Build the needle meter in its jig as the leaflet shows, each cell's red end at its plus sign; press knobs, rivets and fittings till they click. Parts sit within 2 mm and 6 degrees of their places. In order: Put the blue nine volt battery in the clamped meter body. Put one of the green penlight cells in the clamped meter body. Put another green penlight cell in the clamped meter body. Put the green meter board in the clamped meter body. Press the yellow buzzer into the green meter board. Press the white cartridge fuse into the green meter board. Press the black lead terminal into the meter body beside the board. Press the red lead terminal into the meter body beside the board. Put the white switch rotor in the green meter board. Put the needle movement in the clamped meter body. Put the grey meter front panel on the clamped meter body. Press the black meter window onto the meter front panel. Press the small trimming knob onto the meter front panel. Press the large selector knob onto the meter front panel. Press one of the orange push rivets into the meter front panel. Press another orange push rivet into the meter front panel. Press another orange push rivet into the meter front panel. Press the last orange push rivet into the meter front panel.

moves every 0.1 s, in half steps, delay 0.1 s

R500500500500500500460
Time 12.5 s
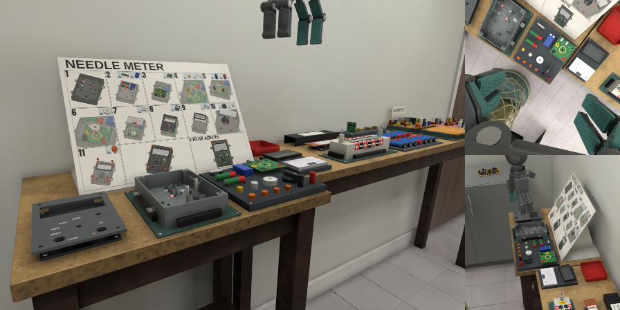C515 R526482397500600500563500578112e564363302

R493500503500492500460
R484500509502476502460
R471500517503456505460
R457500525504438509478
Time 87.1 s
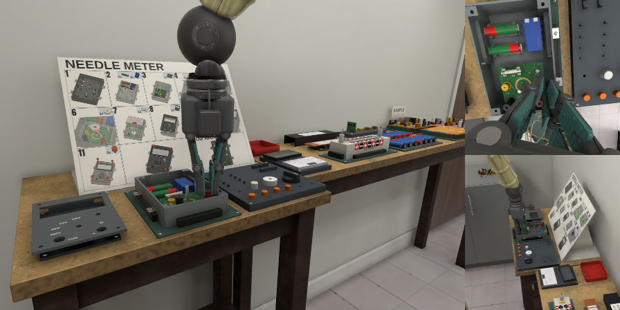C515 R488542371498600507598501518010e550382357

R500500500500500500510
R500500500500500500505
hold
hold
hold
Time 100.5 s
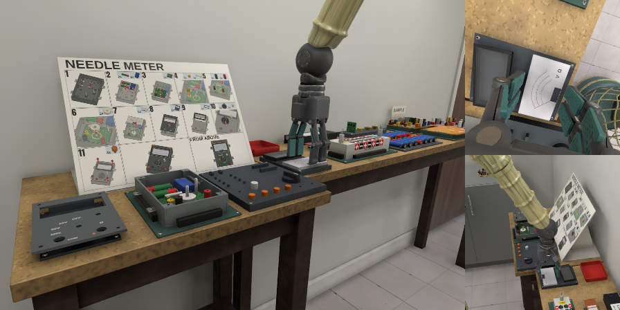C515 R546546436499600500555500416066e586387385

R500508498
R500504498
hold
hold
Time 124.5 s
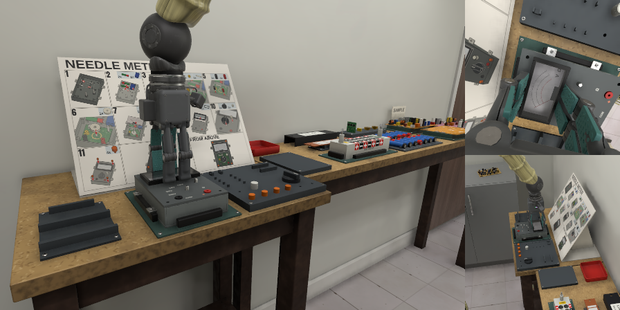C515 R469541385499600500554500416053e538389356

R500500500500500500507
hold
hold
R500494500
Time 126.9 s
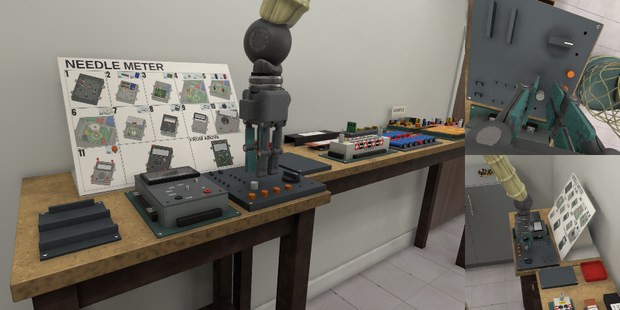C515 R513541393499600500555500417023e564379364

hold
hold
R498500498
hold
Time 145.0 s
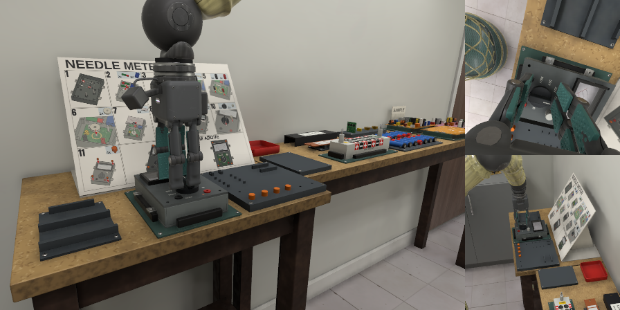C515 R476536367499600501445499584042e568409401

R498500500
hold
hold
R502498498500500500477
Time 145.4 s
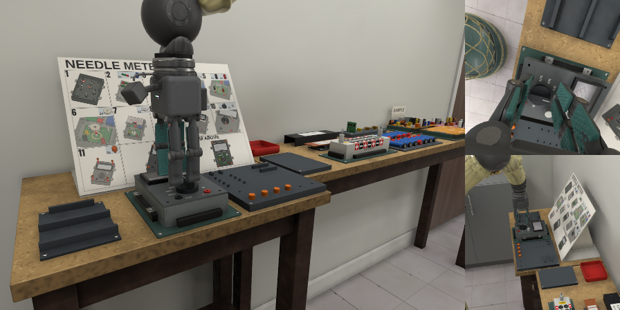C515 R476535367499600501445499584042e568408401

R515492505500508500500
R534486512500518500500
R561486521500532502500e564482507
R584494529498546502500
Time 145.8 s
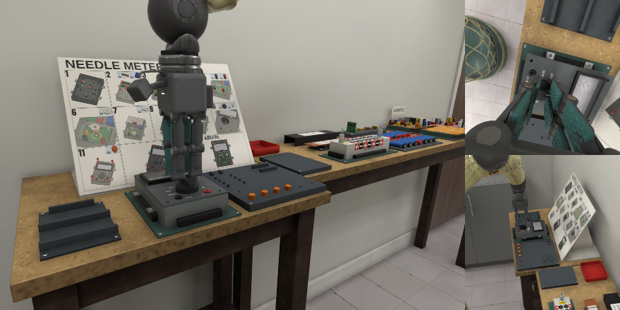C515 R479533368499600501451499587019e572406400

R594508533498552500500
R588518532500548500500
R563530522500536498500e536492500
R536536513500522498500e509504506
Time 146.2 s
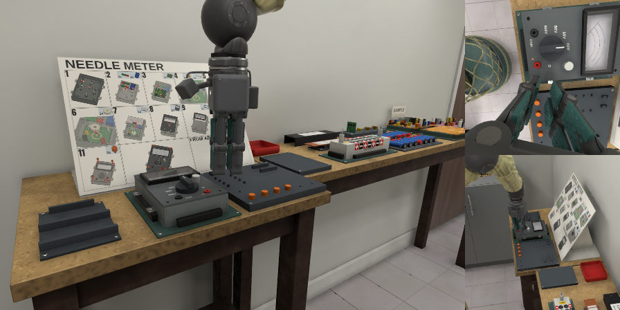C515 R498535375498600500483500599019e589402401

R515534507
R506522503
R502510498
R500504498500502500500
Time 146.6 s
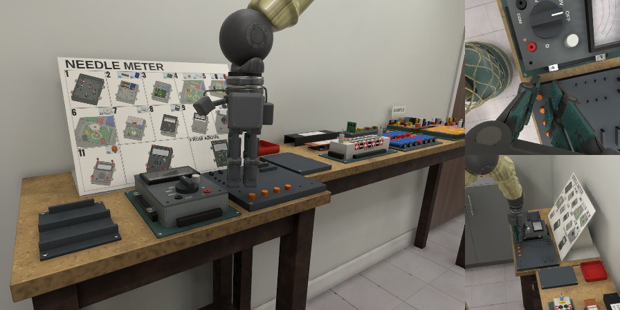C515 R503541377499600500493500600019e589403402

hold
hold
R500500500
hold
R500502500
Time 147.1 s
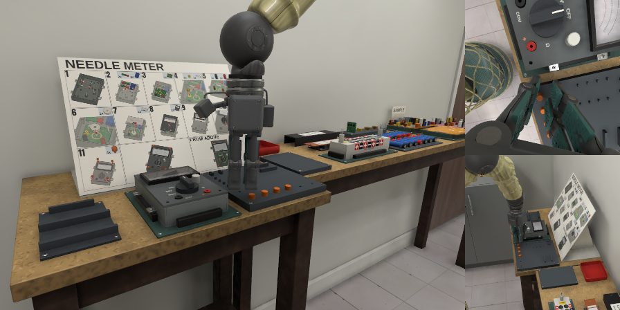C515 R503542377499600500494500600019e588403402

R500514500
R500526500
R498526500
R498518500
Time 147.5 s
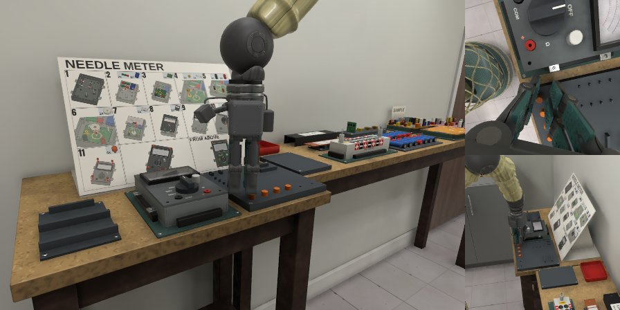C515 R503545377499600500494500600019e586404402

R500508498
R500504498
Re503504505
hold
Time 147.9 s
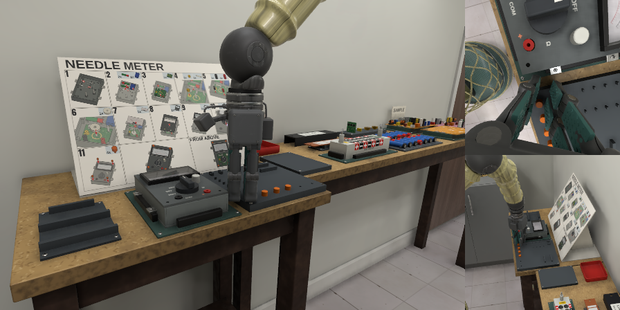C515 R503548377499600500494500600019e584405403

hold
hold
hold
R500500500
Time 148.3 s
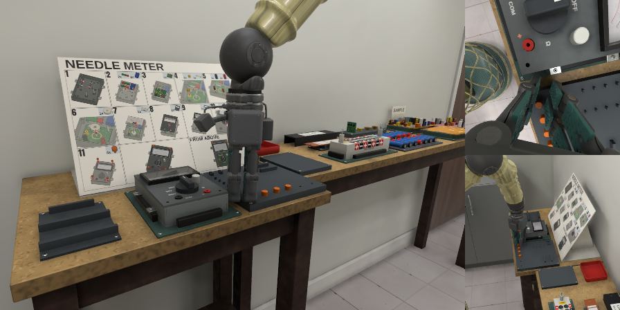C515 R503548377499600500494500600019e584405403

R500500500500500500481
hold
hold
hold
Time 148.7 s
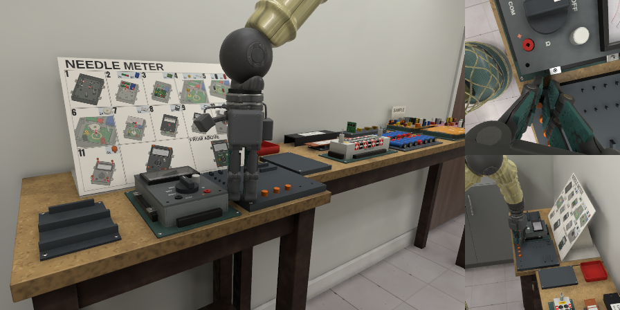C515 R503548377499600500494500600011e584405403

R500490500
R500474500
R493458495
R482446487e516482489
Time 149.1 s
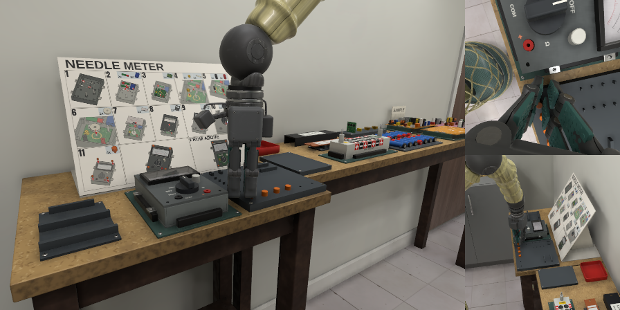C515 R503545377499600500494500600011e586404403

R462448475e491482484
R438460460e457486478
R421476451e428492473
R414490446e416498471
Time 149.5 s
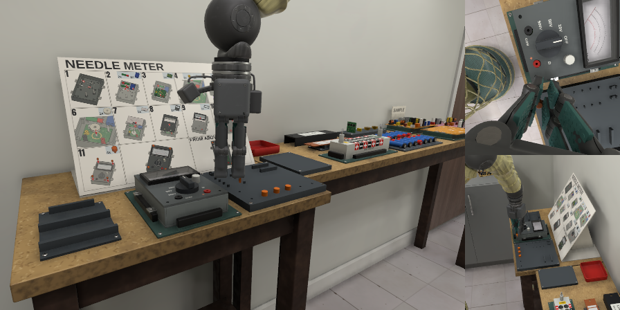C515 R495535372499600500494500600011e584400399

R416498446e414502470
R420504449e418506471
R432506457e431510477
R449508468e448510483
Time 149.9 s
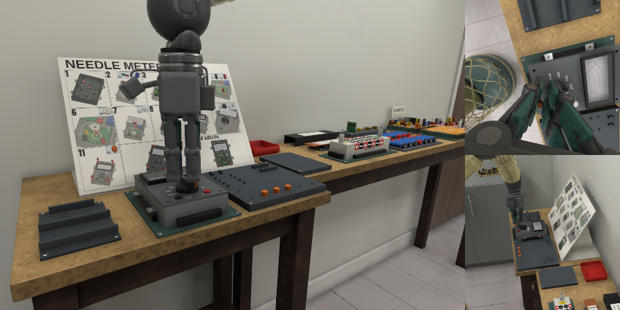C515 R477534360500600500494500600011e565400392

R469508482e467508490
R483506491e483506495
R493506495e490504498
Re494502499
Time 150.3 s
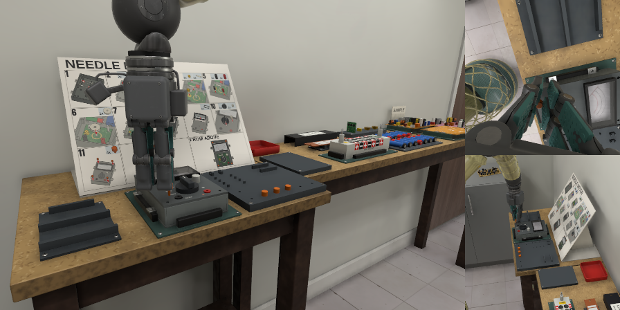C515 R469535356499600500494500600011e557402389

R498502500
hold
hold
hold
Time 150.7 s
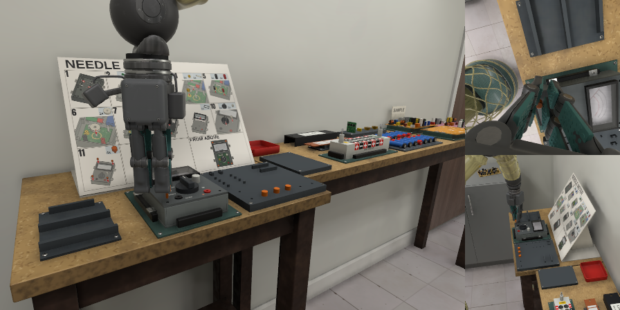C515 R469536355499600500494500600011e556402389

R502504498
R502508498
R500510500
R500512500
R500512500
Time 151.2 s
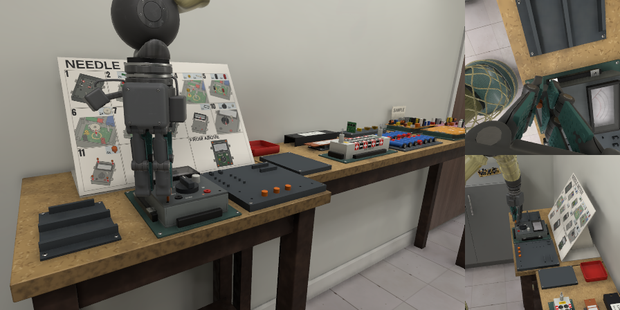C515 R469538355499600500494500600011e555403389

R500512498
hold
R500502500
hold
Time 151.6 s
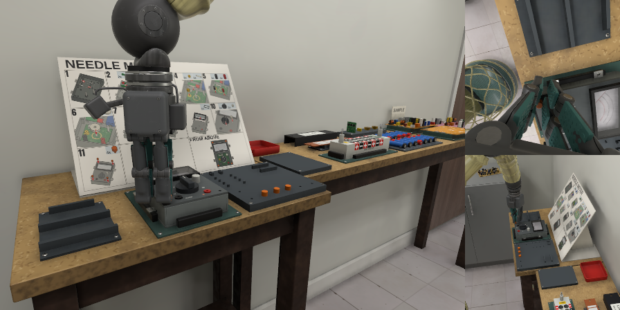C515 R469540355499600500494500600011e554403389

hold
R500508500
R500514500
R500516500e490508500
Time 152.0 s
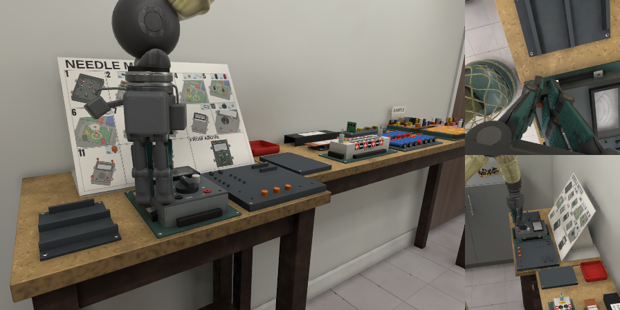C515 R469540355499600500494500600011e554404389

R500522500502500500500e489510502
R500524500e489510502
R500522500e493508503
R500510500e502502502
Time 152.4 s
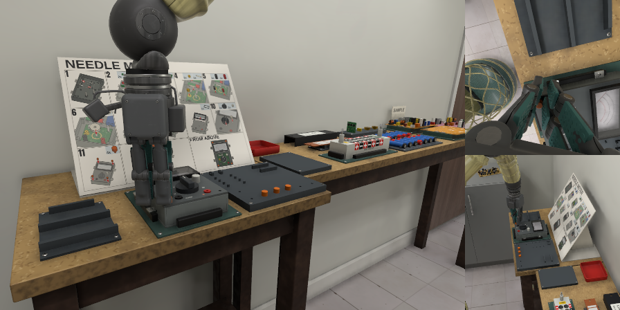C515 R469541355500600501494499600010e552404389

R502498500e508496501
R502494500e508496499
Re504496499
hold
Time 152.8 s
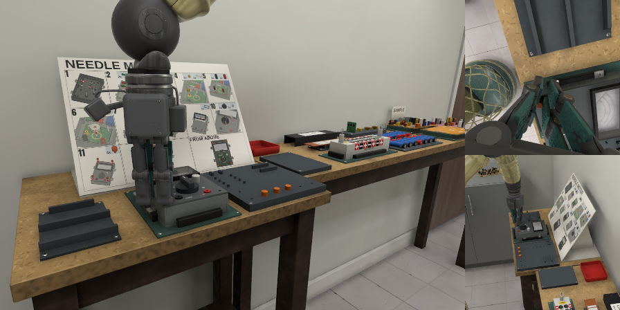C515 R469541355499600500494500600011e554404389

hold
R500500500500500500500
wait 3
R500500500500500500510
R500500500500500500508
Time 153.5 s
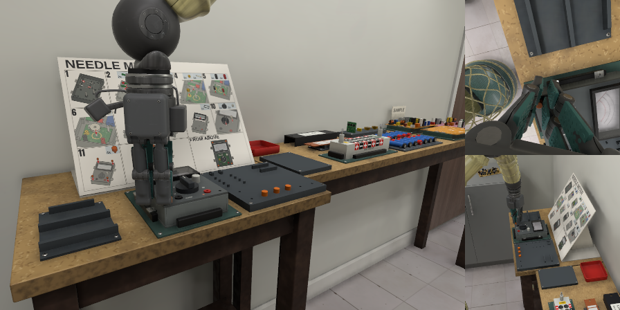C515 R469541355499600500494500600011e554404389

hold
hold
hold
hold
R506478503500502500500
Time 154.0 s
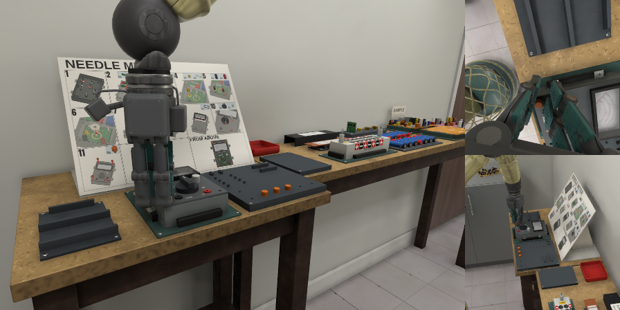C515 R469541355499600500494500600019e554404389

R513460508500508498500
R535452522500524500500e555470500
R554460536500538500500e571466503
R570472549500550500500e577464500
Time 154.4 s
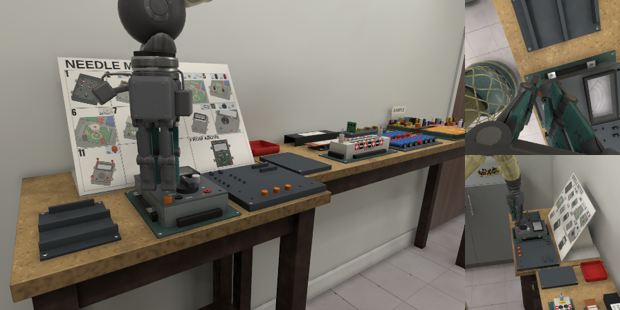C515 R473534358499600500503500600019e560400389

R580484555500556500500e576464495
R583494558500560498500e574468493
R585500560500560498500e569470492
R583506560500560498500e563474491
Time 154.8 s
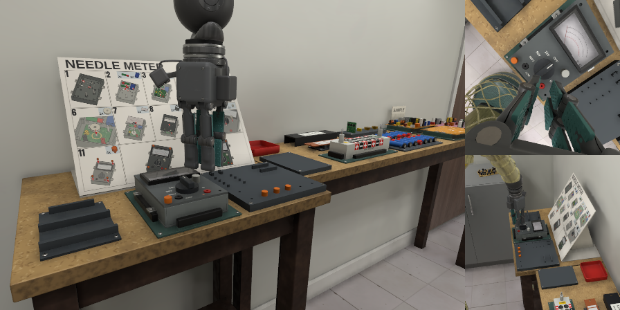C515 R489530369499600500542500591019e577393389

R581510557500558500500e555476488
R572522550500552498500e534484490
R560534541500542498500e512490492
R536540527502526498500e489500496
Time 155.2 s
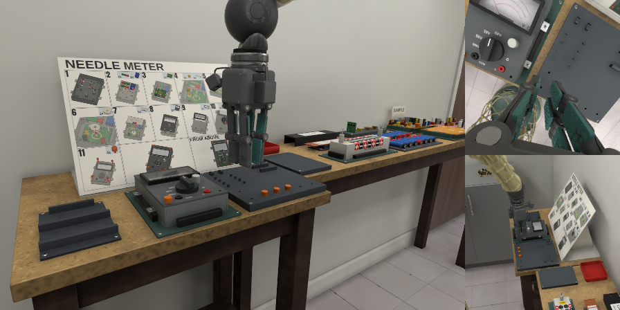C515 R506533381499600500575501566019e589388387

R516538513502512498500e478504500
R506528503e476504500
R500516500
R500508500500500500500
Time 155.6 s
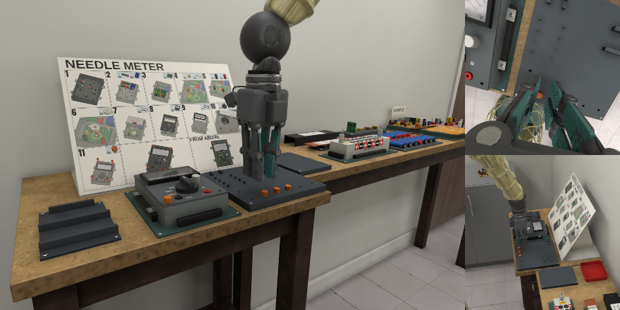C515 R512541385499600500583501555019e586389387

R500504500
hold
hold
hold
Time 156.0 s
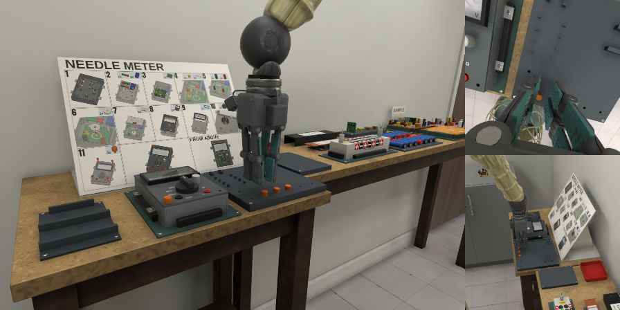C515 R512542385499600500583501555019e585389388

hold
R498514498
R498528498
R498528500
R500516500
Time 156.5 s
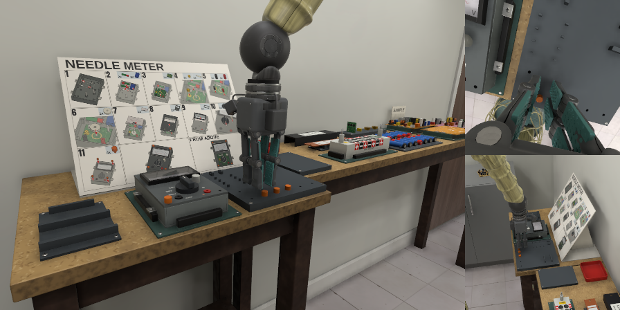C515 R511545385499600500583501555019e582390388

R500508500
R500506498
hold
hold
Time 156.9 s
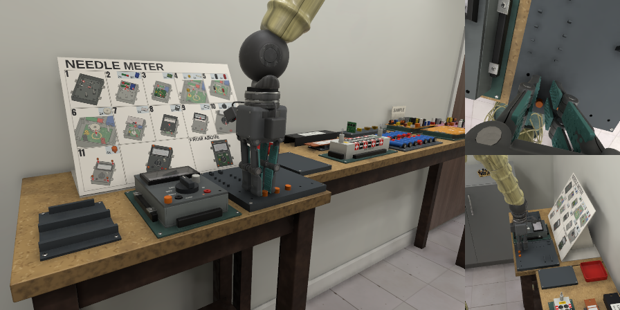C515 R511548385499600500583501555019e579391388

hold
R500498500500502500481
hold
hold
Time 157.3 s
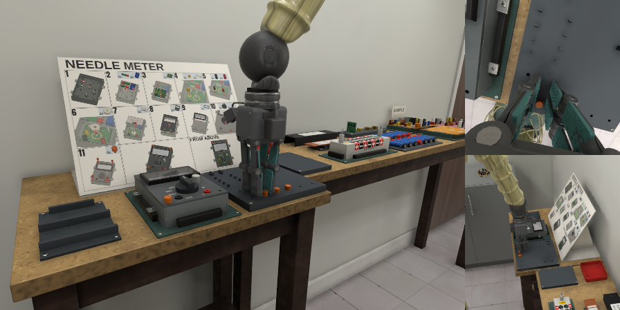C515 R511548385499600500584501555019e579391388

hold
R500498500
R500482500
R500464500e533488498
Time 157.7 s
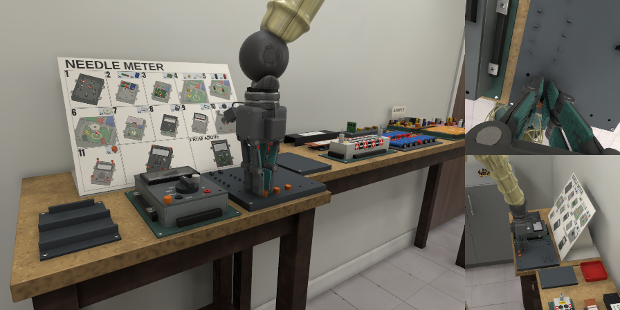C515 R511548385499600500584501555010e580391388

R494446499e543484496
R482438499e540486493
R453444502e513494496
R426458507e479506502
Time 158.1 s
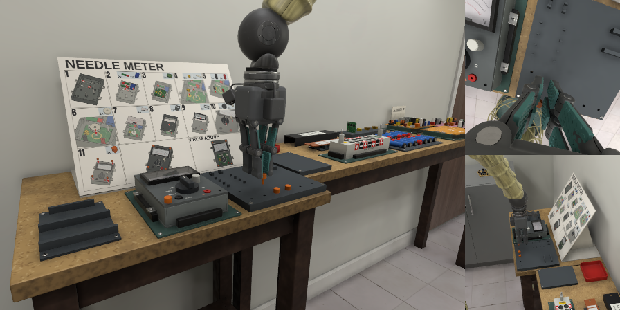C515 R510537385499600500584501555010e587388386

R403474509e450516505
R397486508e434522504
R395494507e428526503
R395498507e426528503
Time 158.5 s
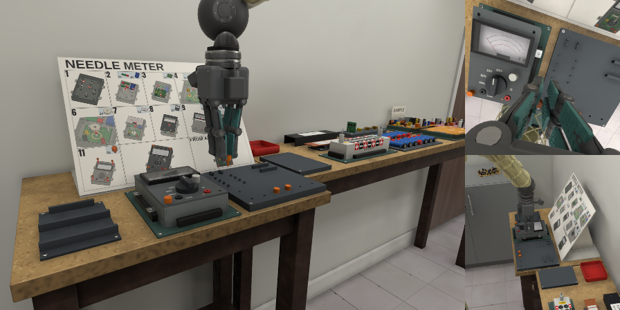C515 R491531387500600500584500555010e579390387

R395502507e425532501
R395504509e425534501
R397508508e425538499
R405512507
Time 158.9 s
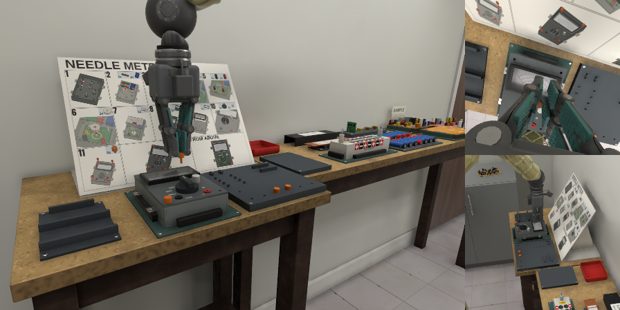C515 R469531389500600500584500555010e562398388

R428518505
R453518504
R475516502
R490514500
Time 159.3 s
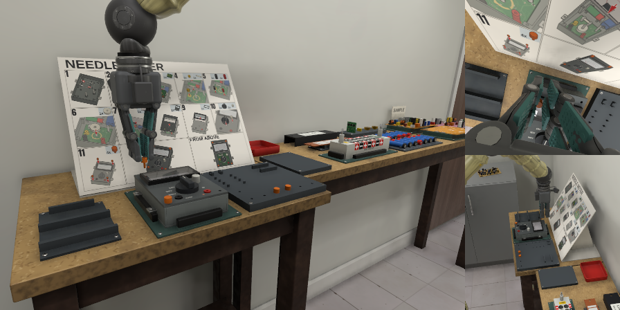C515 R453534390500600500584500555010e549405387

R496510501
R500504500
hold
hold
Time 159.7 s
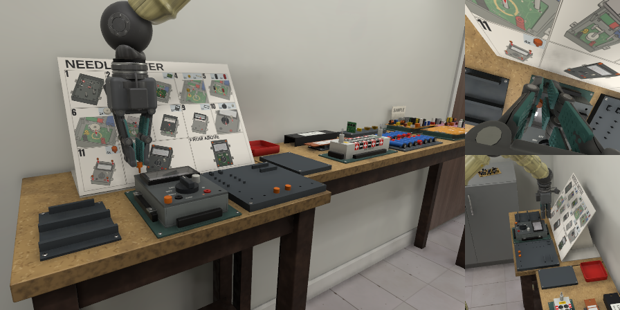C515 R451536390499600500584501555010e547406387

R500500500
hold
hold
hold
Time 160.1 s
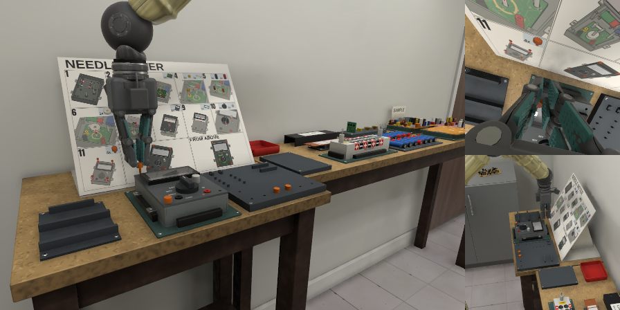C515 R451536390499600500584501555010e547406387

R500502500500498500500
R500506500
R500510500
R500512500
R500514500
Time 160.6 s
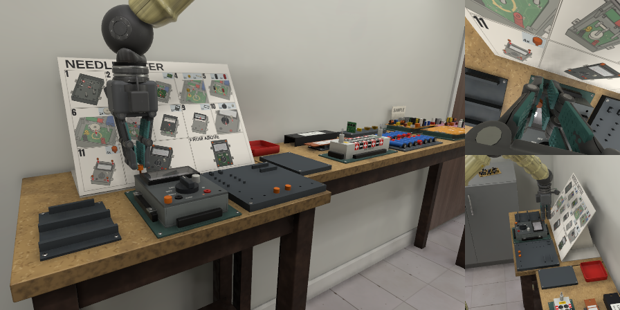C515 R451538390499600500583501555010e547407387

R500512500
R500508500
hold
hold
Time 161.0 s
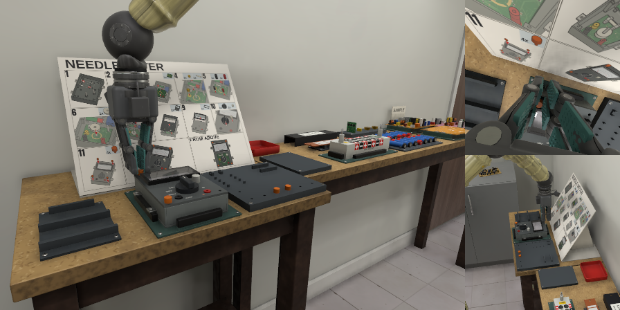C515 R451540390499600500583501555010e546408387

hold
R500506500
R500514498e497510508
R500518498
R500526500
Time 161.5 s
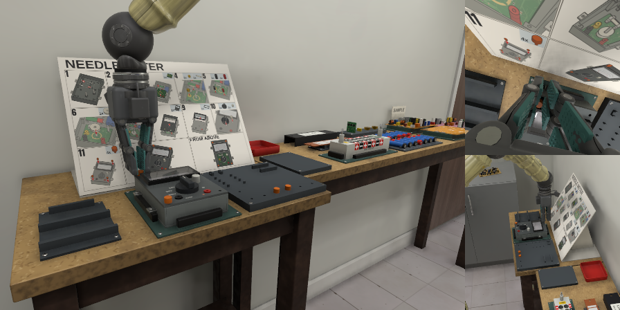C515 R451540390499600500583501556010e546408388

R500528500
R500524500
R500512500
R500500500
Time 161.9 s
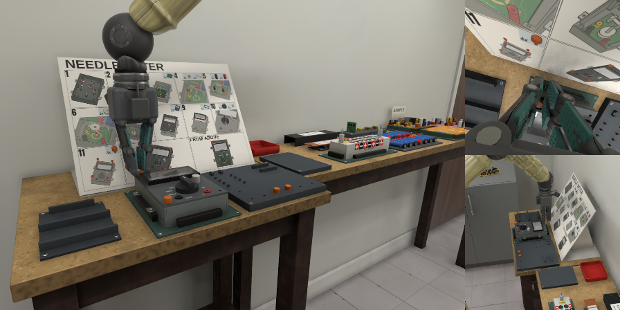C515 R451540390500600499583501555010e546409389

R500496500
hold
hold
R500500500
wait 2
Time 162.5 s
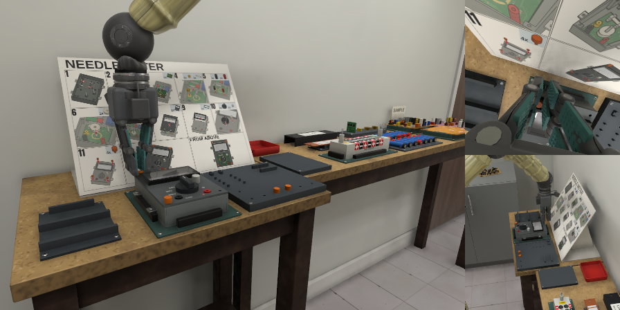C515 R451540390499600500583501555010e546408388

hold
R500500500500500500510
R500500500500500500509
hold
hold
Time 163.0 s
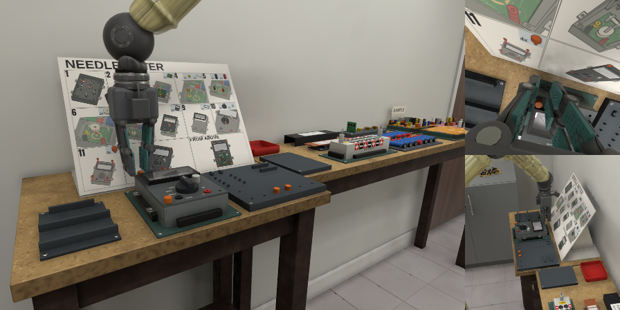C515 R451540390499600500583501555020e546408388

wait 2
R502476498
R508454499
R535442498
R563448499e569458500
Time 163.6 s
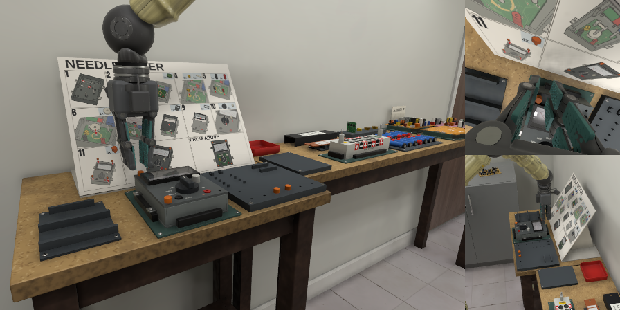C515 R452536390499600500583501555020e548405387

R590462498e584458505
R604478498e588460506
R610490498e586462505
R612496498e585468503
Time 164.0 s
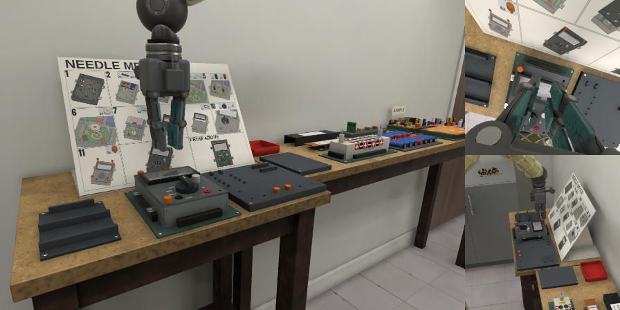C515 R469527390498600500583501555020e565396387

R612500498500502498500e585472501
R612502498e587476501
R612504498e586478499
R610512498e580482498
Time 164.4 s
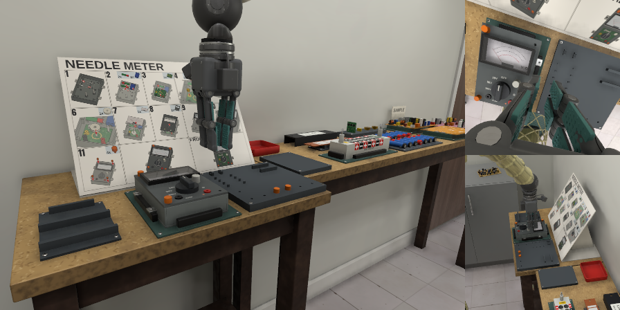C515 R493527390498600500584501555020e584390388

R600528498e561490501
R584542499e536498502
R551550499e501504504
R523550498e474510508
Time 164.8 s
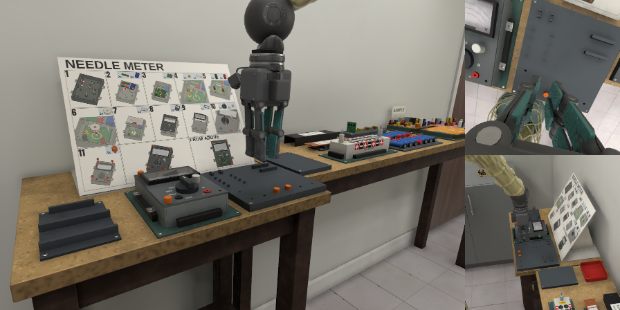C515 R515533389499600500584501555020e597388388

R504538499
R500522500
R500510500
R500506500
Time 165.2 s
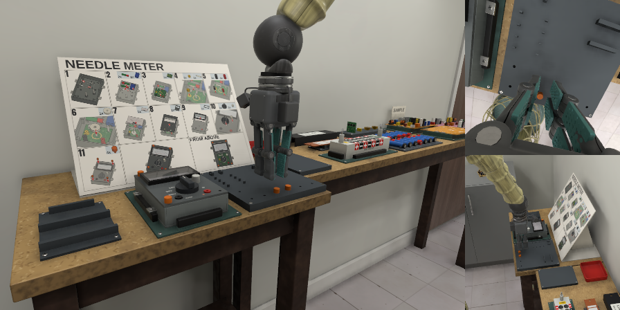C515 R518541389499600500584501555020e593389389

hold
hold
hold
R500514498
